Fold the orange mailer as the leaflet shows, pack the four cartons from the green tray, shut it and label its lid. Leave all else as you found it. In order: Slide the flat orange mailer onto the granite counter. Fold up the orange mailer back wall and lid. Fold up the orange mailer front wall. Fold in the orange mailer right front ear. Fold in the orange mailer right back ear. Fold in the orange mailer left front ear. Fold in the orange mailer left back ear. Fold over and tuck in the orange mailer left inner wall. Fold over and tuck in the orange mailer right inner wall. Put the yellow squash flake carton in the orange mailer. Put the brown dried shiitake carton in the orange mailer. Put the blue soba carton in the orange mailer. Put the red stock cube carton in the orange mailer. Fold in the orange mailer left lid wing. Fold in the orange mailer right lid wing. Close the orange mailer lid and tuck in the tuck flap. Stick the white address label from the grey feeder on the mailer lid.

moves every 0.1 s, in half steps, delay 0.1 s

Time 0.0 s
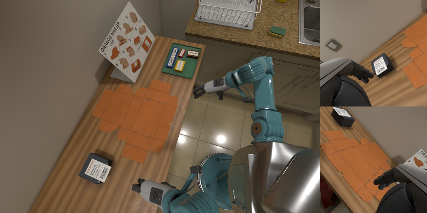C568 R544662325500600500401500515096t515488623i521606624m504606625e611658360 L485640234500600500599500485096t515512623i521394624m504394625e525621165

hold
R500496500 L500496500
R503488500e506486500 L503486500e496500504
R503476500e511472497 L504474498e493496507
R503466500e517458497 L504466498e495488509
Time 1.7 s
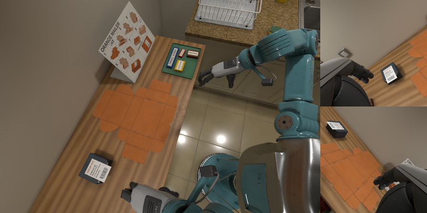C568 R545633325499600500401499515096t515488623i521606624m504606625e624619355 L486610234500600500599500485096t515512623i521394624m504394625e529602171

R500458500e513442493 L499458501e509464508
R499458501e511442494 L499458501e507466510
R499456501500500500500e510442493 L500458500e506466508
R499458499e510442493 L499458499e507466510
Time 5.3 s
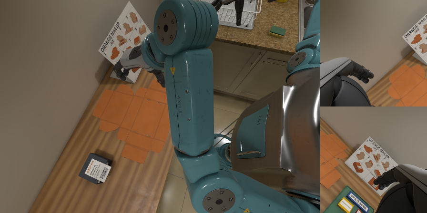C568 R554609385500600500405500532096t515488623i521606624m504606625e644586396 L481587305500600500595500468096t515512623i521394624m504394625e517584241

E529506
E561514
E592520
E610525
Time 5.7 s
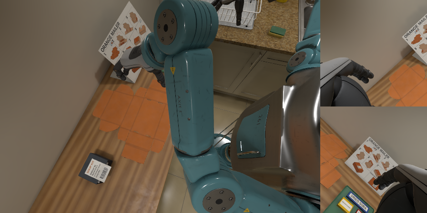C568 R554610385500600500405500532096t515488623i521606624m504606625e644586396 L481587305500600500595500468096t515512623i521394624m504394625e517584242

E609524
E589520
E556513
hold
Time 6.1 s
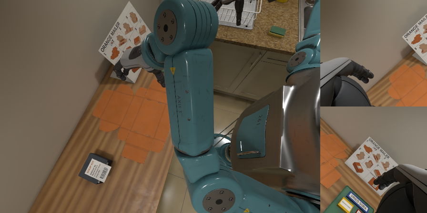C568 R554610385500600500405500532096t515488623i521606624m504606625e644586396 L481587305500600500595500468096t515512623i521394624m504394625e517584242

hold
hold
hold
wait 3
R499502504
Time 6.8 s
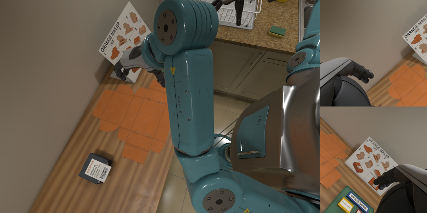C568 R554609385500600500405500532096t515488623i521606624m504606625e644586396 L481587305500600500595500468096t515512623i521394624m504394625e517584242

R499508517499502503500
R498518532495506504500
R494530546491508505500e499548517
R489544554489508506500e496562520
